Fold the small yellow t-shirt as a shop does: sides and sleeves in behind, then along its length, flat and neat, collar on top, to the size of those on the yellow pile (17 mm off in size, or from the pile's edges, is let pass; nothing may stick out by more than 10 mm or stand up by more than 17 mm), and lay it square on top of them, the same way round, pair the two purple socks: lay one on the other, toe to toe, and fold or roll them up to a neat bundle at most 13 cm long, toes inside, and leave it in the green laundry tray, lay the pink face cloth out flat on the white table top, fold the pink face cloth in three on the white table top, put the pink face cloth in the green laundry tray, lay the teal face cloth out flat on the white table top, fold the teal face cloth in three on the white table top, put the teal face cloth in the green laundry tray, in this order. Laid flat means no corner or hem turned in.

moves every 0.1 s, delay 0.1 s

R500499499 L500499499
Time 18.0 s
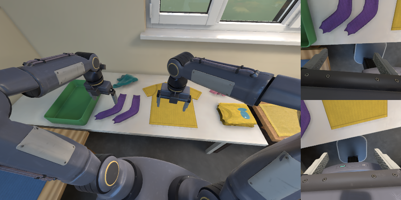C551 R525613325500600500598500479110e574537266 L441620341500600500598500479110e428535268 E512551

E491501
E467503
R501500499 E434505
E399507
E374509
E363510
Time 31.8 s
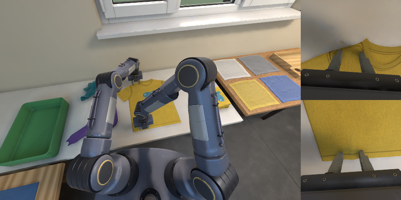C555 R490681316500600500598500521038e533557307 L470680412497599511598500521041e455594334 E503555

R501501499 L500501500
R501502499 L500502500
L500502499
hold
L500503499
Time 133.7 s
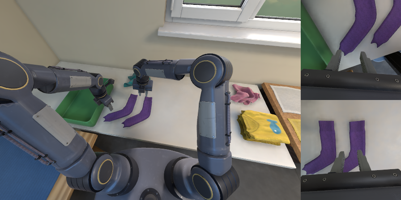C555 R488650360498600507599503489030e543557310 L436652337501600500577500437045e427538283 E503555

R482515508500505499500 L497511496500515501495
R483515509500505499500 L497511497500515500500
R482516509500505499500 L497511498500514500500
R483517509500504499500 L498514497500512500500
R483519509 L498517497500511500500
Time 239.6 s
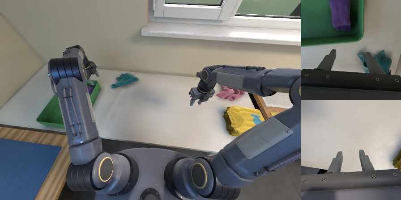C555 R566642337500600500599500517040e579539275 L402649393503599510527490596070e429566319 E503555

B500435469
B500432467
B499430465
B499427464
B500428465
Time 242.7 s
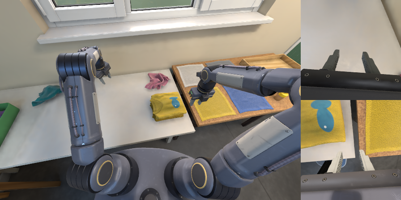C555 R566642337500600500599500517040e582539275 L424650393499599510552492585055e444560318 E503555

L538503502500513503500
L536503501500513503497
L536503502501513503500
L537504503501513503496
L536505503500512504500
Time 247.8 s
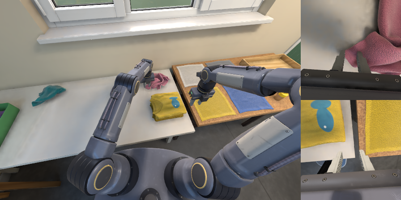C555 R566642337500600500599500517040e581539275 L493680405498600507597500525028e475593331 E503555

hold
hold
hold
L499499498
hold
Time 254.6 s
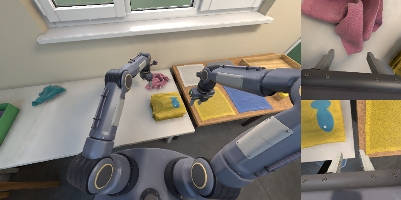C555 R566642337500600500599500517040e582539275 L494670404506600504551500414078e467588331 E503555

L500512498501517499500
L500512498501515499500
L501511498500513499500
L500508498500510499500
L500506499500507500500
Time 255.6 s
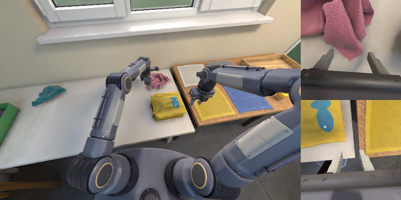C555 R566642337500600500599500517040e582539275 L495677404508600501519499402081e466593333 E503555

hold
L499501499
L499504500
L499505500
L500505499
L500504500
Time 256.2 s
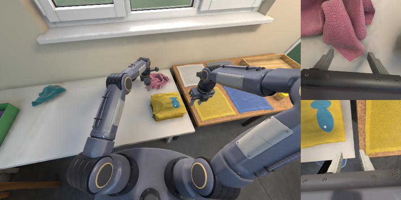C555 R566642337500600500599500517040e582539275 L495679404508600501519499402081e466595333 E503555

L499504500
L499504499
L499504499
L499505499
L499499499
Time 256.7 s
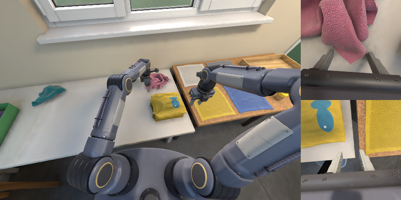C555 R566642337500600500599500517040e582539275 L495681404508600501519500402081e466597333 E503555

hold
hold
hold
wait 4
L500500498500500500489
L500501499
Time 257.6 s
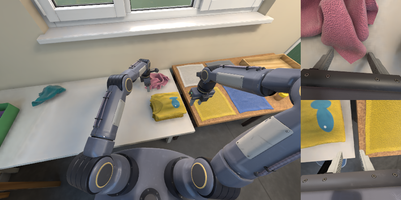C555 R566642337500600500599500517040e582539275 L495681404508600501519500402081e466597333 E503555

hold
hold
L500501497500501499491
hold
L499501498500500500500
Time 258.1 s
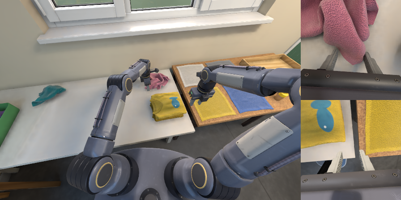C555 R566642337500600500599500517040e582539275 L495681405509600502519500402061e466596333 E503555

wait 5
L499502498
hold
hold
L499501499
L499501499500500500491
hold
hold
hold
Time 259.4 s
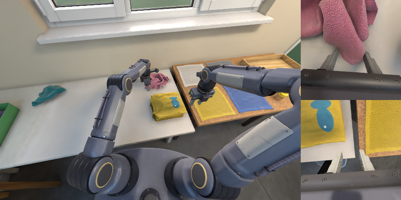C555 R566642337500600500599500517040e582539275 L495681405508600502519500402062e466596333 E503555

L499502499500500500490
hold
L499501498500500500490
hold
L499501499500500500497
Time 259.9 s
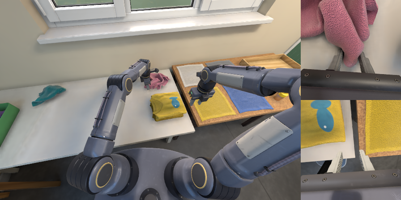C555 R566642337500600500599500517040e582539275 L495681405508600502519500402035e466596333 E503555

hold
L499502499500500500491
hold
L499501499500500500490
hold
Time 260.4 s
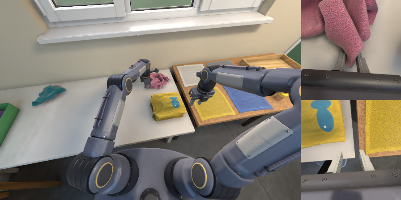C555 R566642337500600500599500517040e582539275 L495681405508600502519500402024e466596333 E503555

L500501498500500499493
L500501498500500499493
hold
hold
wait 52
L499497498
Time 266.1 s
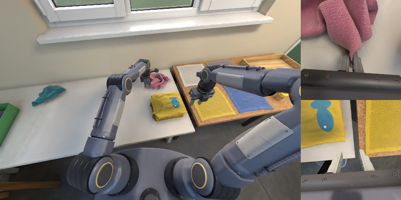C555 R566642337500600500599500517040e582539275 L495681404509600502519500402007e466596333 E503555

L498491498
L497482499500500500500
L496474498
L494469498500499500500
L492468498
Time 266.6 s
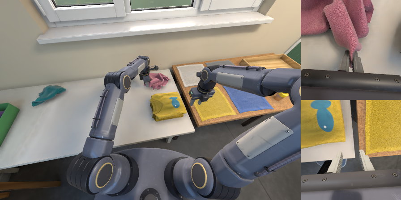C555 R566642337500600500599500517040e582539274 L493674404508600501519500402007e465592332 E503555

L491467497499498501500
L490466496499497502500
L489466496500497502500
L488467495500497502500
L487468494499497501500
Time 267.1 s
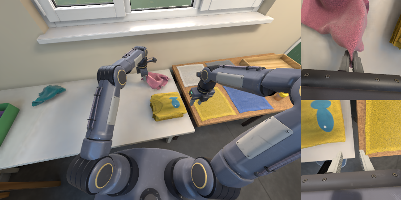C555 R566642337500600500599500517040e582539275 L489657403506600501523500403007e462581329 E503555

L486467494499497501500
L485468494500497502500
L485468493500497502500
L484469492499497502500
L483469492499497501500
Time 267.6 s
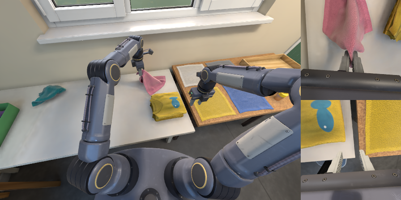C555 R566642337500600500599500517040e582539275 L482641400503600501528500404007e459571325 E503555

L482470491500497501500
L481470490500497502500
L483474491499498502500
L484476492499498501500
L487483494
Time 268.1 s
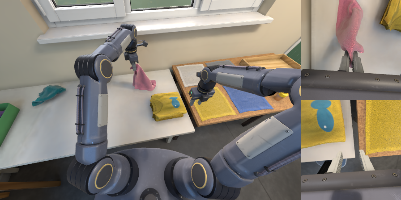C555 R566642337500600500599500517040e582539275 L473626396501600500533500406007e455563320 E503555

L490487495500499501500
L495494497500499501500
hold
hold
hold
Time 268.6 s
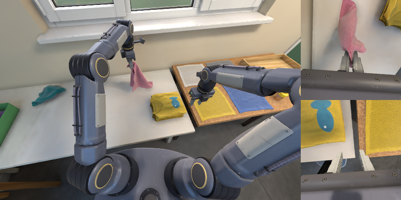C555 R566642337500600500599500517040e582539275 L469622395500600500534500406007e453560318 E503555

hold
hold
hold
hold
B499505502
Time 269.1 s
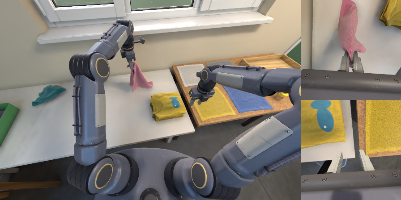C555 R566642337500600500599500517040e582539275 L470622395500600500534500406007e453560318 E503555

B498515507
L498499498 B497527513
B496539518
B494550523
B492557526
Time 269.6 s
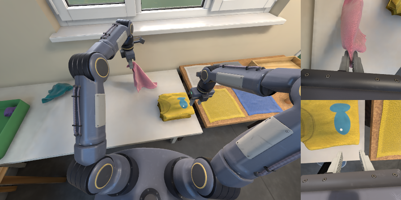C555 R565642337499600500599501517040e584539274 L469622395500600500534500406007e455560318 E503555

B491562529
B491566531
B491567531
B491565530
B492561529
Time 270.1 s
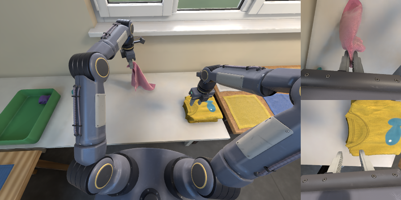C555 R566642337500600500599500517040e586539274 L470622395500600500534500406007e457560319 E503555

B493555526
B494545521
B495534516
B497523511
B499510505
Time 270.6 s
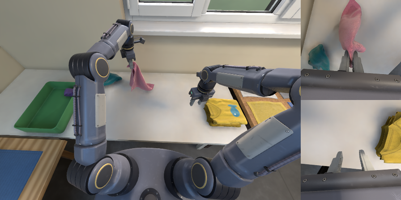C555 R566642337500600500599500517040e584539274 L470622395500600500534500406007e455560318 E503555

hold
hold
hold
hold
hold
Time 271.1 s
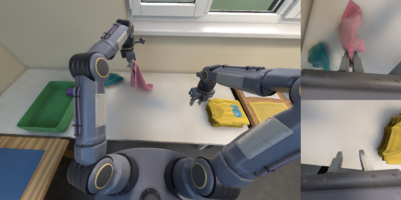C555 R566642337500600500599500517040e581539275 L470622395500600500534500406007e453560318 E503555

hold
hold
hold
hold
hold
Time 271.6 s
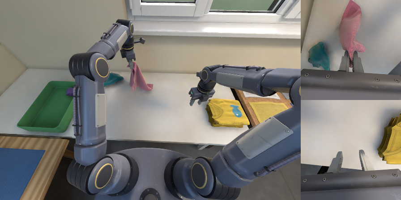C555 R566642337500600500599500517040e582539275 L470622395500600500534500406007e453560318 E503555

hold
hold
hold
hold
hold
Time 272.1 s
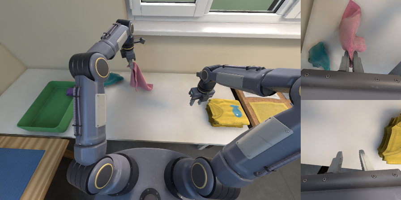C555 R566642337500600500599500517040e582539275 L470622395500600500534500406007e453560318 E503555

hold
hold
hold
hold
hold
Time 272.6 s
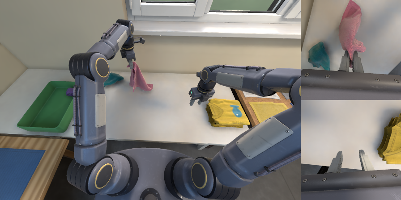C555 R566642337500600500599500517040e582539275 L470622395500600500534500406007e453560318 E503555

hold
hold
hold
hold
hold
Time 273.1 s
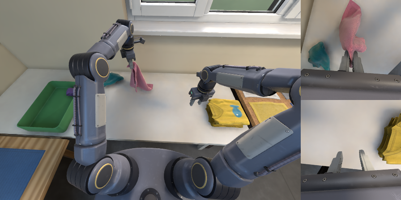C555 R566642337500600500599500517040e582539275 L470622395500600500534500406007e453560318 E503555

hold
hold
hold
hold
hold
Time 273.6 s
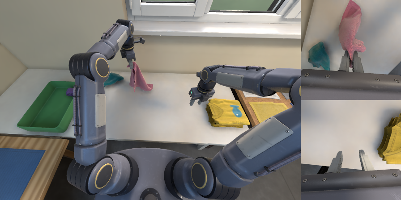C555 R566642337500600500599500517040e582539275 L470622395500600500534500406007e453560318 E503555

hold
hold
hold
hold
hold
R498499500501499500500 L500497498500499500500
